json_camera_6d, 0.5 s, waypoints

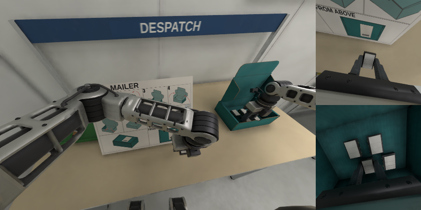R 490 77 578, 0 70 72, 98 -13 13, 33. L 100 169 417, -3 56 82, 99 -9 9, 33. Base. Head -3 46. Camera 1311, 0 -70 -72
{"right": {"position": [0.490, 0.077, 0.578], "rotation": [-0.184, -0.704, 0.686, 0.983, -0.132, 0.128], "gripper": 0.033}, "left": {"position": [0.100, 0.169, 0.417], "rotation": [-0.124, -0.821, 0.558, 0.992, -0.086, 0.094], "gripper": 0.033}, "base": [0.000, 0.000, 0.000], "head": [-0.059, 0.799]}

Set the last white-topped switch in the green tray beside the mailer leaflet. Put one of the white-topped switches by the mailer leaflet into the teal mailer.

{"right": {"position": [0.490, 0.078, 0.579], "rotation": [-0.185, -0.705, 0.685, 0.983, -0.135, 0.126], "gripper": 0.045}, "left": {"position": [0.134, 0.208, 0.456], "rotation": [-0.179, -0.814, 0.552, 0.983, -0.130, 0.128], "gripper": 0.020}, "base": [0.000, 0.000, 0.000], "head": [-0.058, 0.799]}
